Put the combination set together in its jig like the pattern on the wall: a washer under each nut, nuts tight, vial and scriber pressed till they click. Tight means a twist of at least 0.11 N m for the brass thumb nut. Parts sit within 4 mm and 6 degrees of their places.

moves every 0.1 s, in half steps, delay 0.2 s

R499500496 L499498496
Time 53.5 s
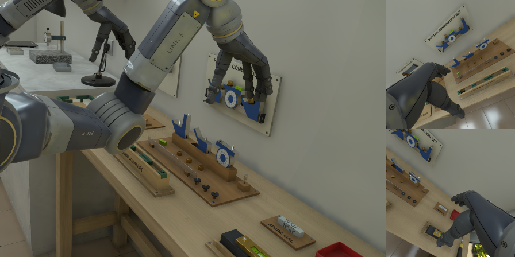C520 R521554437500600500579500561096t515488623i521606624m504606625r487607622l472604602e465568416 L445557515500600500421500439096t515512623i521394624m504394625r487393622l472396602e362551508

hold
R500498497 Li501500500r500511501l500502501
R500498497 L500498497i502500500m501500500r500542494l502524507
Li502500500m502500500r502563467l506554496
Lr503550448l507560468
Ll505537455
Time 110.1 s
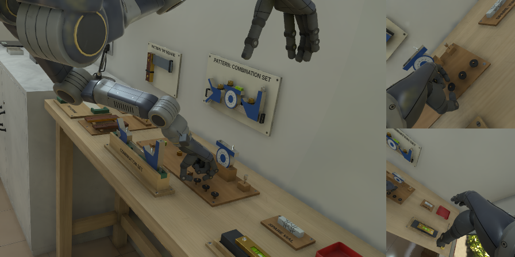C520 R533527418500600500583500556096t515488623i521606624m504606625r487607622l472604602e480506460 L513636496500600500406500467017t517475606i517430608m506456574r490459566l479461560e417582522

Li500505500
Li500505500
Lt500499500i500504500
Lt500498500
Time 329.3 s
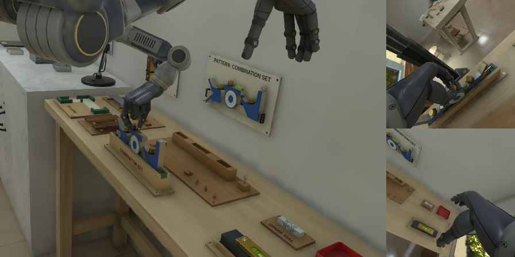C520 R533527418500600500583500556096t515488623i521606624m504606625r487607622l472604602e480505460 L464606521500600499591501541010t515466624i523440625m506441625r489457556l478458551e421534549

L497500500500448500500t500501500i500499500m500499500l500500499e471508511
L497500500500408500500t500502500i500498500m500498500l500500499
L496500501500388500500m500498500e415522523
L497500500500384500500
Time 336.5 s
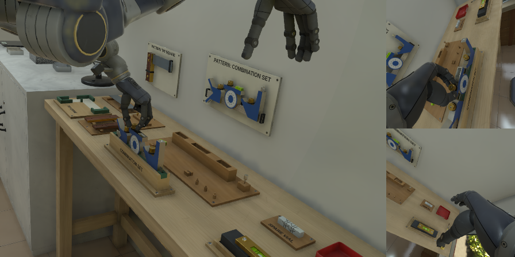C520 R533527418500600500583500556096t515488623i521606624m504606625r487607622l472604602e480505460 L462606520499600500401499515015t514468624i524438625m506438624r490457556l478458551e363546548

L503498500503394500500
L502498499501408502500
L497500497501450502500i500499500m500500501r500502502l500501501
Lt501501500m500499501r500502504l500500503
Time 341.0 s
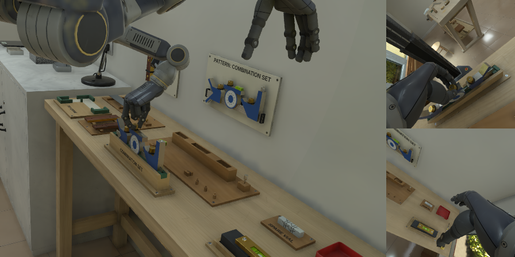C520 R533527418500600500583500556096t515488623i521606624m504606625r487607622l472604602e480505460 L464606521500600500590500544008t516465624i523441626m505443624r490457556l478458551e419536549

Lt496484494
Lt497489496i499508497m500504498
L496498498500496500500t499497499i500502499m500501499
L496498498500482500500t500501500i500499500m500499500
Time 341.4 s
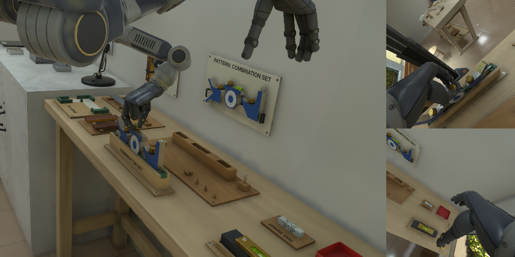C520 R533527418500600500583500556096t515488623i521606624m504606625r487607622l472604602e480505460 L464606521500600500591500541008t515465624i523441626m505443624r490457556l478458551e421536549

L496498498500444500500t500502500i500497500m500497500e468514511
L497500500502408499500t500503500i499496500m500497500
L497500500500392500500t500504500i499495500m500496500e418524521
L497498500500390500500t500504500i500497500m501495501r500500503l500501501e406518518
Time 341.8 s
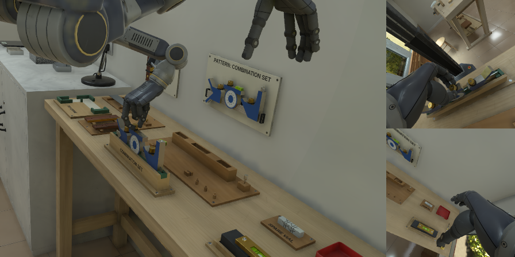C520 R533527418500600500583500556096t515488623i521606624m504606625r487607622l472604602e480505460 L463606521500600500576500565013t515468624i524438625m505440625r490457556l478458551e417537550

L497498500500390500500t500502500r500502506l501502505e397516513
L499498498500390500500t500501500r501504505l500501504
L497498497500388500500r500502505l501501506e388514497
L497498497500390497500r500499503
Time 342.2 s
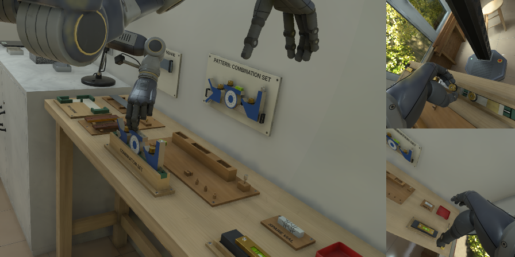C520 R533527418500600500583500556096t515488623i521606624m504606625r487607622l472604602e480505460 L463606521499600500503500600021t515471624i523435625m506435625r490458560l478460554e396541554

L497498497502396499500r500499503l501501504e410490489
L499498496500404500500r500500502l500500502e434462495
L499498496499436498500l500500501
Lr500501501
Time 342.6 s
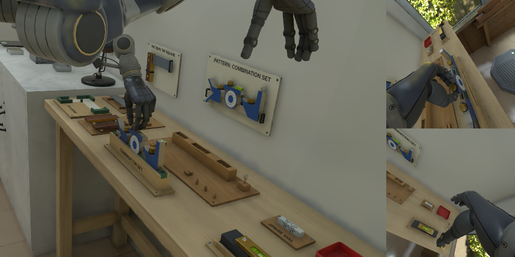C520 R532527418500600500583500556096t515488623i521606624m504606625r487607622l472604602e480505460 L463606521499600501430499572022t515472624i523435625m506435625r490459565l479461559e374542552

L502498499500496500500
hold
hold
hold
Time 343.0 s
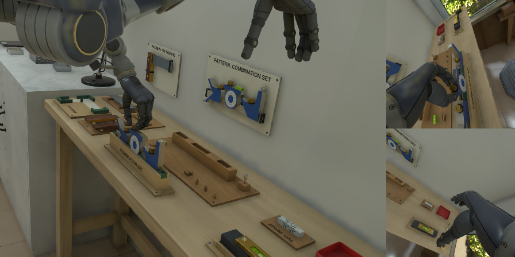C520 R533527418500600500583500556096t515488623i521606624m504606625r487607622l472604602e480505460 L463606521500600500418500557022t515472624i523435625m506435625r490460566l479461559e369538552

hold
L499498496
L499498496
hold
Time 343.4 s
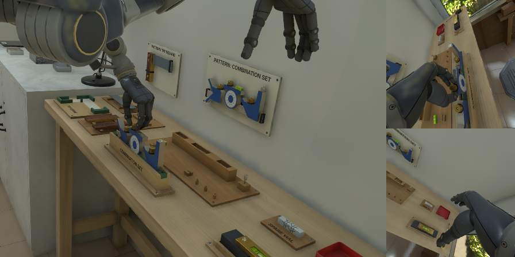C520 R532527418500600500583500556096t515488623i521606624m504606625r487607622l472604602e480505460 L463606521500600500418500557022t515472624i523435625m506435625r490460566l479461559e369538552

hold
Lt500495500i500505500m500505500
hold
Li500505500m500505500
Lt500496500i500506500m500505500
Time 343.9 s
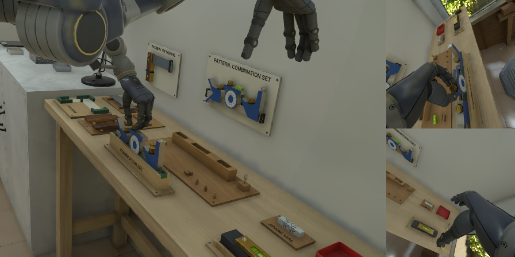C520 R533527418500600500583500556096t515488623i521606624m504606625r487607622l472604602e480505460 L463606521500600500418500557017t515469624i523437626m506437625r490460566l479461559e369538552

Lt500498500i500501500m500501500
Lt500494498i499503498m500503498r500500499
Lt501486495i499506497m500506497r500500497l500500498
Lt502481492i498510496m500509495l501500497
L499498498500514500500t502482494r500500497
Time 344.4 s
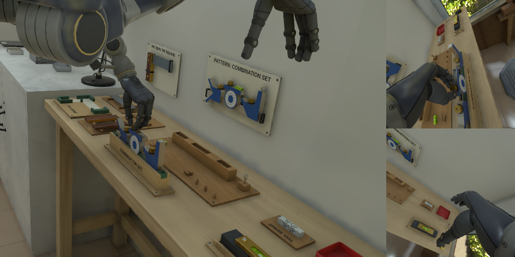C520 R533527418500600500583500556096t515488623i521606624m504606625r487607622l472604602e480505460 L463606521500600500418500557012t515467624i524440626m506440626r490460566l479461559e369538552

L499498498500548500500i498510497m499510496r500500497l501499497e531514506
L499498498500576500500r500500497
L500498497500590500500t501483494r500500497l500500498e577512512
L502500499502594499500r500500497l500500498
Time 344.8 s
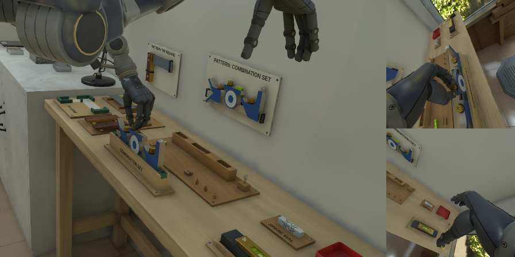C520 R532527418500600500583500556096t515488623i521606624m504606625r487607622l472604602e480506460 L463606521500600500428500569009t516465624i523441625m506440625r490460562l479460556e372539553

L502500499502594499500e596496506
L497500497500594500500m500509496r500499498l500499498
L497500497501594502500e598484496
L500500497501594502500
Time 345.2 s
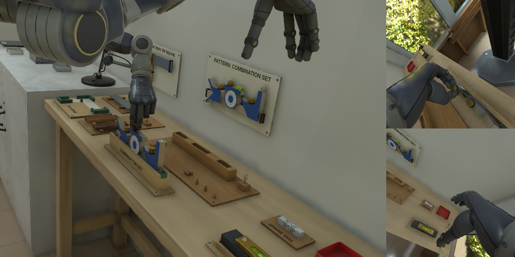C520 R533527418500600500583500556096t515488623i521606624m504606625r487607622l472604602e480505460 L463606521500600500488500599008t516465624i523441625m506441625r490460559l479460553e389541554

L500500497500594500500r499499499l500499499e591484484
L499500498500594500500
L497500497502594499500e573482478
L497500497502582499500i498510496m500508496r500498499
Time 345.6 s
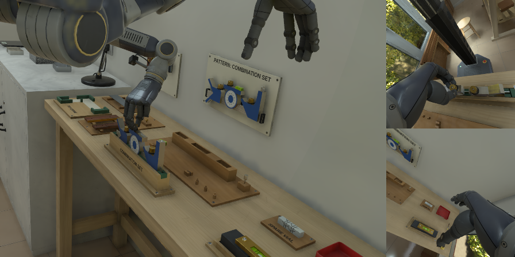C520 R533527418500600500583500556096t515488623i521606624m504606625r487607622l472604602e480506460 L463606521500600499555500583008t516465624i524441625m506442625r490459557l479459552e409538553

L499500498501546502500
hold
hold
L497500500500496500500t498484494i499510497m500506497
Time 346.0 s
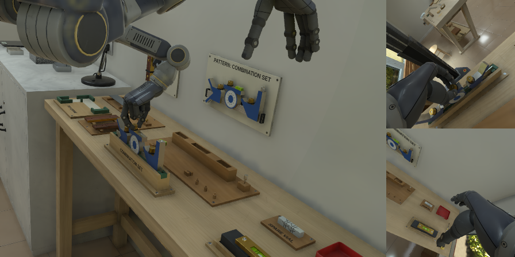C520 R533527418500600500583500556096t515488623i521606624m504606625r487607622l472604602e480505460 L464606520500600500591500542009t517465624i523440625m506442625r490457556l478458551e420535549

L497500500500486500500t499493498i500504499m500503499
L497498500500454500500t500501500i500499500m500499500e471502511
L497498500502420499500t501502500i499498500m500498500
L497500500502404499500t501503500i499497500m500497500e427516522
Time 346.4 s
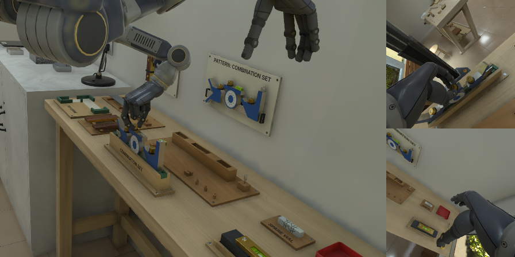C520 R533527418500600500583500556096t515488623i521606624m504606625r487607622l472604602e480505460 L464606521499600500589500545009t517465624i524440625m506442625r490457556l478458551e420536549

L496498498499402498500t501503500i500496500m500497500
L496498498499402498500t500503500i500496500m500497500e408520514
L499498498500408500500i500498500m500497500r500501502l500501501
L499498498500442500500t499502500i500499500r500503503l501502503
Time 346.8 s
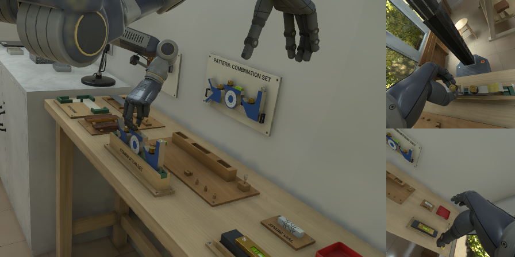C520 R533527418500600500583500556096t515488623i521606624m504606625r487607622l472604602e480505460 L463606521500600500542500591016t517469624i523437625m506438625r490457556l478458551e405539553

Lr500502506l501502506
L500498497500498500500t499501500m500499500r500501504
Lr500500503
Lt499496500i500504500m500504500r500500504l500500503
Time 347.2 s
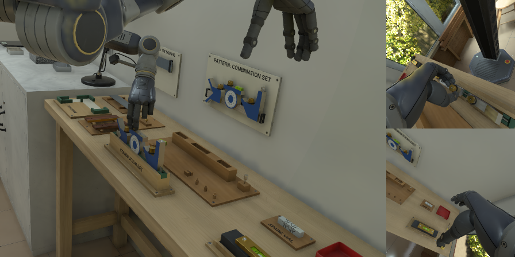C520 R532527418500600500583500556096t515488623i521606624m504606625r487607622l472604602e480505460 L463606521500600500499500600021t516471624i523435625m506435625r490460560l479460554e392541554

Li500505500r500500504
Lt499496500i500505500m500505500
Lt500496500i500506500m500505500
Li500506500m500505500
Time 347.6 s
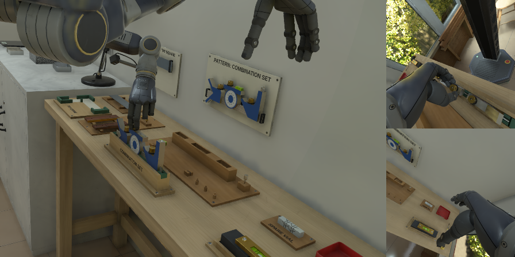C520 R533527418500600500583500556096t515488623i521606624m504606625r487607622l472604602e480505460 L463606521500600500499500600016t515469624i523438626m506438625r490460565l479461559e392541554

Lt500500499i500501500m500501500
Lt501492498i499503498m500503498r500500499l500500499
Lt502484495i499506497m500506496r500500497l500500497
L499500498500506500500t502480493i498509496m500509495l501500497
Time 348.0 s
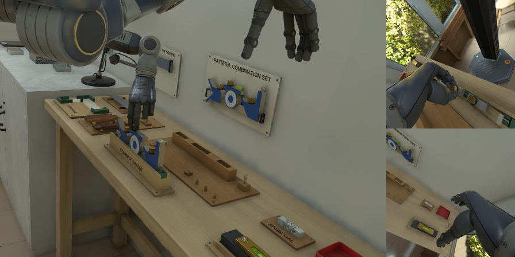C520 R533527418500600500583500556096t515488623i521606624m504606625r487607622l472604602e480505460 L463606521500600500500500600011t515468625i524442626m506441626r490460566l479461559e392541554

L499500498500542500500r500500497e548490499
L500500497500582500500i498510497m499510496r500500497l501499498
L500500497500600500500t500483494i498511496l501499498e598482487
L500500497500602500500t498483494i498512496m500508497r500500497l500500498
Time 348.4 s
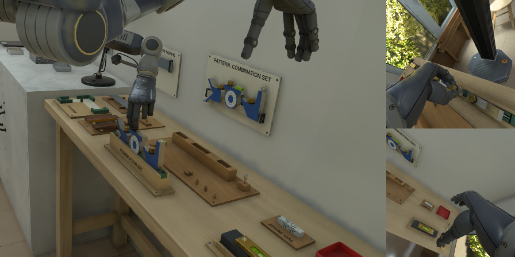C520 R532527418500600500583500556096t515488623i521606624m504606625r487607622l472604602e480505460 L463606521500600500512500599008t516465624i524441625m506441625r490460563l479461557e396541554

L500500497502602499500t496483494l500500498e587478477
L497500497502594499500r500499497l500500498
L497500497501560502500t493483493m500505497l500499498
L497500500
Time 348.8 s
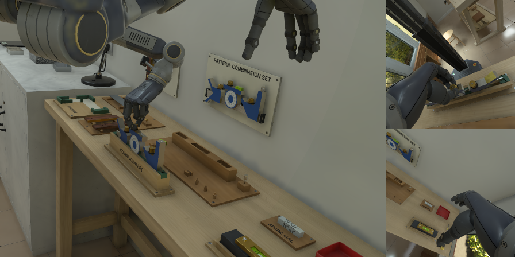C520 R533527418500600500583500556096t515488623i521606624m504606625r487607622l472604602e480505460 L464606521500600500577500564007t521465624i524441626m506444624r490460560l479460554e415537551

L498500501500504500500t490483493i498513495m500503498r499499498l500499499
L497500500
Lt489483493r500499499l500499499
L497500500500498500500t494489496i498508497m500502499
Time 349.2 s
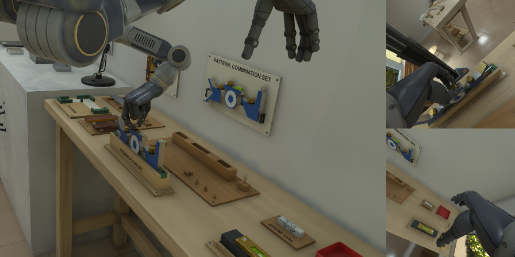C520 R533527418500600500583500556096t515488623i521606624m504606625r487607622l472604602e480505460 L464606521500600500591500541007t522464624i524440626m505445624r490459557l478459552e421535549

L499500498500496500500t498498500i499502500m500501500
L499500498500482500500t500501500i500499500m500499500r500501501l500501501e493498504
L497500500502446499500t500502500i500498500m500497500
L496500501502416499500t500503500i500496500m500496500e443518519
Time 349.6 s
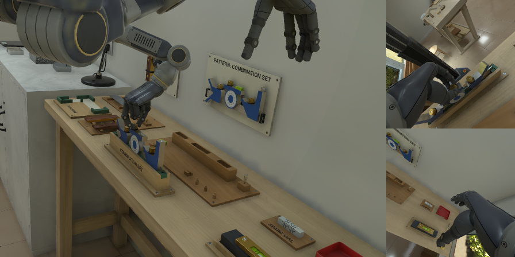C520 R533527418500600500583500556096t515488623i521606624m504606625r487607622l472604602e480505460 L464606521500600500590500543008t522465624i524440626m505444624r490458556l478458551e420536549

L497500500500404500500t499504500i500495500m500494500r500500501
L497498500499400498500t496504501m501493501r500501503l500500502e416520518
L496496498499400498500t495503500r500501506l501503503
L497496497500414500500t495502501i499500500l501502505e418512508
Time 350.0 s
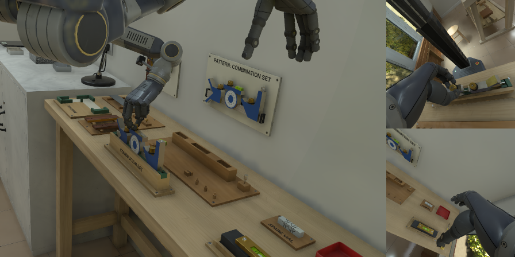C520 R533527418500600500583500556096t515488623i521606624m504606625r487607622l472604602e480505460 L463606521500600501556500583015t522468624i524436626m505440624r490459557l478459552e409539552

L500498497500452500500t497501500r500501503l500500503
L500498497499484498500r500500502l500499503
Lt499500500r500500502l500500502
hold
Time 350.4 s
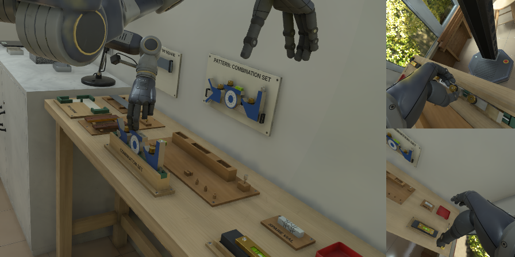C520 R532527418500600500583500556096t515488623i521606624m504606625r487607622l472604602e480505460 L463606521500600500500500600022t516472625i524434626m506435625r490460563l478461557e393541554

Lr500500502l501500501
hold
L496500498
Ll500500501
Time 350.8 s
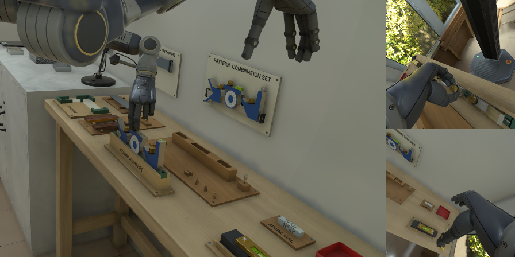C520 R533527418500600500583500556096t515488623i521606624m504606625r487607622l472604602e480505460 L463606521500600500499500600022t516472625i523434626m506435625r490460565l478461559e392541554

hold
hold
Lt499494500i500507500m500504501
L499498498
Lt500494500i500507499m500505500
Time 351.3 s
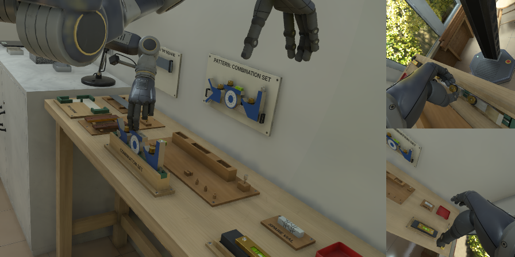C520 R533527418500600500583500556096t515488623i521606624m504606625r487607622l472604602e480505460 L463606521500600500499500600022t516472625i523434626m506435625r490460566l479461560e392541554

Lt500494499i500507499m500506499
Lt500498499i500502499m500502499
Lt501490497i499505498m500504498r500499499l500500499
Lt502482494i498507497m500507496r500500497l500500497
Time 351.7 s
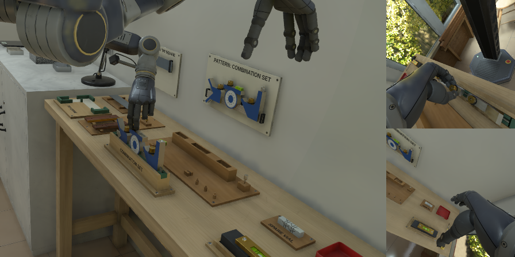C520 R533527418500600500583500556096t515488623i521606624m504606625r487607622l472604602e480505460 L463606521500600500499500600011t515467625i524442626m506439626r490460566l479461560e392541554

Lt502478492i498510496m500510495l501500497
L499498498501514502500r500500497
L499500498501552502500t502481493r500500497l501499498e558488498
L500500497500586500500m499510496r500500497l500500498
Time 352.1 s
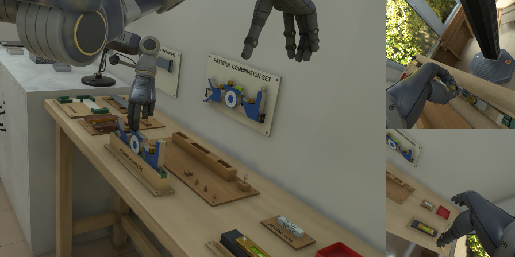C520 R533527418500600500583500556096t515488623i521606624m504606625r487607622l472604602e480505460 L463606521500600500500500600009t515465624i524442625m506440625r490460564l479461557e392541554

L503498497500600500500t500481493r500500497l500500498e599478485
L502500496501602502500t497482493r500500497l500500498
L499500496503602500500e582478476
L497500497500590500500t493482493i498512496m500506497r500499498l500499498
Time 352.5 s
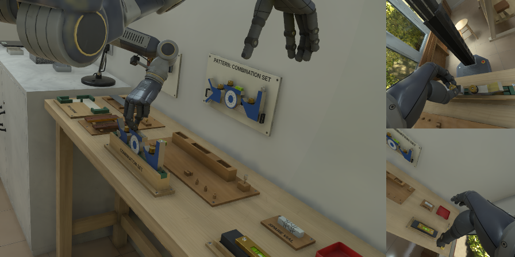C520 R533527418500600500583500556096t515488623i521606624m504606625r487607622l472604602e480506460 L464606521500600500559500581007t521464624i524442625m505442625r491460560l479460555e408538553

L497498500500552500500t491483493i498513495m501504498l500499498
Lt488483493i497514495m501502499r499499498
hold
Lt486484494r499499499l500499499
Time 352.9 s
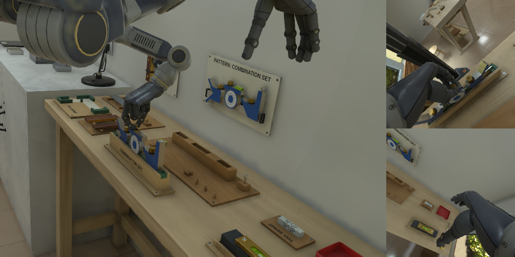C520 R533527418500600500583500556096t515488623i521606624m504606625r487607622l472604602e480505460 L464606520500600500591500541004t524462623i525440626m505445624r491459558l479459552e420535549

Lt494490497i498510497m501501499
L497500500500496500500t498497499i500503499m500501500l500500501
L497500500500480500500t500501500i501499500m500499500r501501501l500501501
L497498500502446499500t499502500i500498500m500497500e471508511
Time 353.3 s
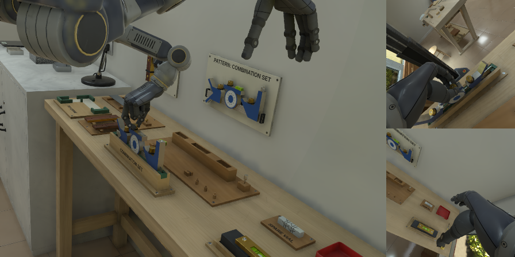C520 R533527418500600500583500556096t515488623i521606624m504606625r487607622l472604602e480505460 L464606521500600500591500542005t524462624i524439626m505445624r490459557l478458551e421535549

L497498500502416499500t499503500i500497500m500495500
L497498500500402500500t498505500i500495500m500494501r500500501e424516521
L496498498499400498500t495506500i500497499m500493501r500501502l501501504
L496498498499400498500t493505500i499499499m501493501r499499505l500501503e406514515
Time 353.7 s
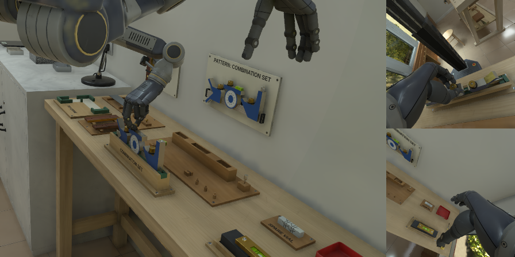C520 R533527418500600500583500556096t515488623i521606624m504606625r487607622l472604602e480505460 L464606521500600501563500577012t524466624i525436626m505441624r491460558l478459552e413537551

L497498497499412498500m501496501r499500504
L499496498500450500500t496501500m501499500r500501503l500500502
Lr500501503
hold
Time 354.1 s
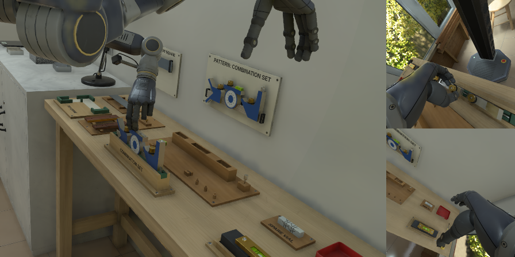C520 R532527418500600500583500556096t515488623i521606624m504606625r487607622l472604602e480505460 L463606521500600500502500600022t517471624i524434625m506434625r490460562l478460555e394540554

L500500497500500500500t499500500l500500502
Lr500499501
Lt499496500i500504500m500504500r500499502l501501502
hold
